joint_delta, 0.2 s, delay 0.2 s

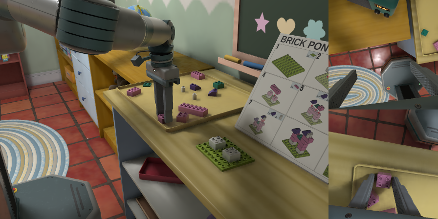R joints 71 70 -89 118 -104 78 45, 481 -406 25, 0 0 -100, -7 100 0, 43. L joints 107 42 -85 120 -71 98 -101, 489 183 317, 0 0 -100, 0 -100 0, 128. Torso joints 664. Base. Camera 133 -1222 442, 36 84 -41, 91 -41 -5

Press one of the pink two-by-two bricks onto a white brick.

R500499500498501500500457 B500500500
